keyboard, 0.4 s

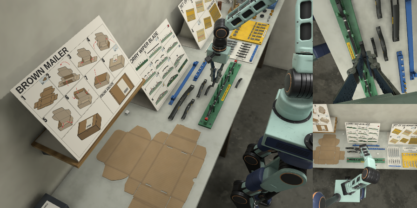R 231 961 1053, 0 100 0, -89 0 46, 10. Base. Camera 1926, -5 73 68, 100 7 0

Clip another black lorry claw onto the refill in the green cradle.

> d62 f7 w53 x10
